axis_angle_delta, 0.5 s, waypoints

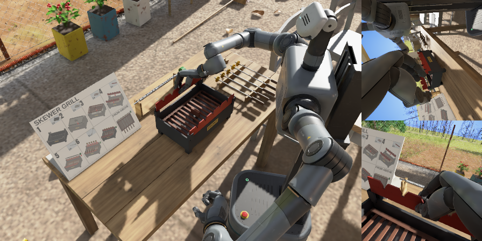R 563 -84 172, 34 37 -87, 88 -44 15, 0, tips 17 39 123, 24 54 125, 6 52 125, -13 50 121. L 360 523 261, 67 -48 -57, 56 83 -4, 34, tips 17 -22 123, 26 -72 125, 6 -72 125, -13 -40 66. Base. Camera 322 1005 1165, 14 -66 -73, -98 -20 -1

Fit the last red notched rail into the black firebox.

right position: -0.1 0.0 -2.5; rotation: -0.76 0.20 -0.62 0.1; thumb: 0.5 3.1 -1.6; index: -0.2 -1.9 -0.9; middle: 0.0 -0.9 -0.4; ring: 0.0 -0.6 -0.3
left position: 0.0 0.0 0.0; gripper: 3.4; thumb: 0.0 0.1 0.0; index: 0.0 0.0 0.0; middle: 0.0 0.0 -0.1; ring: 0.0 0.0 0.0
